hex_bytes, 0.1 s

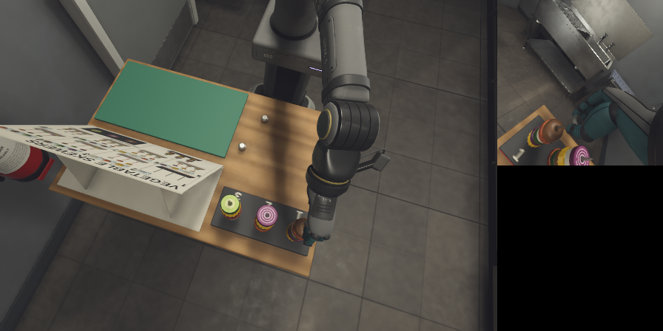R 128 489 59, 0 100 0, -20 0 -98, 14, tips 13 24 104, 18 50 106, 4 51 105. Base. Camera 690, 1 94 34, 100 -1 0

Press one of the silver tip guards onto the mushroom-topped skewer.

808801846800800800FFC80582D7E68007E67ED8007F37FA800800800
